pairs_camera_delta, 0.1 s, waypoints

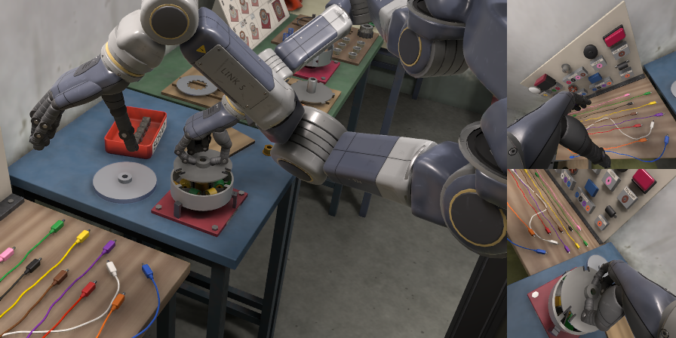R -102 -8 1200, -9 81 58, -100 -5 -9, 14, tips 17 27 107, 18 66 108, 6 45 63, -10 42 56, -22 42 51. L -227 -42 823, -9 81 58, 99 12 -1, 96, tips 15 12 123, 21 -106 124, 4 -106 125, -13 -107 122, -28 -104 102. Base. Camera 803, 9 -81 -58

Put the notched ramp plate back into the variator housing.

R: position x=-1 y=+1 z=+2 rotation rx=+1.1 ry=-0.9 rz=+0.6 grip=-14 thumb thumb_x=+0 thumb_y=+6 thumb_z=-3 index index_x=+0 index_y=-8 index_z=-3 middle middle_x=+0 middle_y=+0 middle_z=+0 ring ring_x=+0 ring_y=-1 ring_z=+0 little little_x=+0 little_y=+0 little_z=+0 | L: position x=+0 y=+0 z=+0 rotation rx=+0.1 ry=+0.0 rz=+0.1 | base forward=+0 left=+0 turn_left=+0.0
